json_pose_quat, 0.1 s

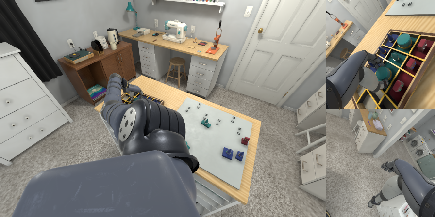R 496 -113 1292, 0 0 -100, 100 0 0, 96, tips 15 -12 123, 21 106 124, 4 106 125, -13 107 122, -28 104 102. L 11 796 911, -1 -3 -100, -92 -38 2, 39, tips 15 -19 124, 24 -73 125, 7 -73 126, -10 -43 56, -22 -41 51. Base. Head 79 46. Camera 65 79 1541, 13 68 -72, 98 -19 0
{"right": {"position": [0.496, -0.113, 1.292], "rotation": [0.000, -0.707, -0.707, 0.000], "gripper": 0.096, "thumb": [0.015, -0.012, 0.123], "index": [0.021, 0.106, 0.124], "middle": [0.004, 0.106, 0.125], "ring": [-0.013, 0.107, 0.122], "little": [-0.028, 0.104, 0.102]}, "left": {"position": [0.011, 0.796, 0.911], "rotation": [0.014, 0.831, -0.556, 0.003], "gripper": 0.039, "thumb": [0.015, -0.019, 0.124], "index": [0.024, -0.073, 0.125], "middle": [0.007, -0.073, 0.126], "ring": [-0.010, -0.043, 0.056], "little": [-0.022, -0.041, 0.051]}, "base": [0.000, 0.000, 0.000], "head": [1.382, 0.805]}

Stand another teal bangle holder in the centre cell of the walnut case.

{"right": {"position": [0.496, -0.113, 1.293]}, "left": {"position": [0.012, 0.795, 0.930], "gripper": 0.048, "thumb": [0.015, -0.014, 0.124], "index": [0.024, -0.078, 0.125], "middle": [0.007, -0.079, 0.125], "ring": [-0.010, -0.042, 0.058], "little": [-0.021, -0.041, 0.051]}, "head": [1.381, 0.806]}
